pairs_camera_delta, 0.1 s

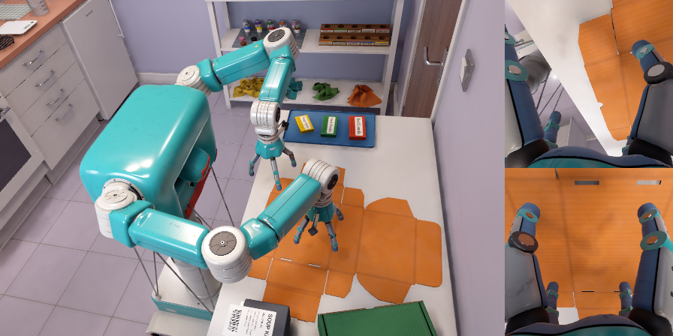R 184 167 1079, 11 70 71, -46 -59 66, 126, tips 0 -73 123, 72 0 123, 0 72 123, -72 0 123. L 63 1 1213, 13 70 71, 98 -21 3, 119, tips 0 66 124, 95 0 109, 0 -66 124, -95 0 109. Base. Camera 973, -11 -70 -71

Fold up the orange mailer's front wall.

R: position x=+29 y=+0 z=+33 rotation rx=-0.4 ry=-0.1 rz=-0.6 index index_x=+0 index_y=+0 index_z=+0 ring ring_x=+0 ring_y=+0 ring_z=+0 | L: position x=+0 y=+10 z=+3 rotation rx=+0.0 ry=+2.3 rz=+1.9 grip=-7 thumb thumb_x=+0 thumb_y=-5 thumb_z=+0 index index_x=+2 index_y=+0 index_z=-1 middle middle_x=+0 middle_y=+3 middle_z=-1 ring ring_x=-2 ring_y=+0 ring_z=-1 | base forward=+0 left=+0 turn_left=+0.0
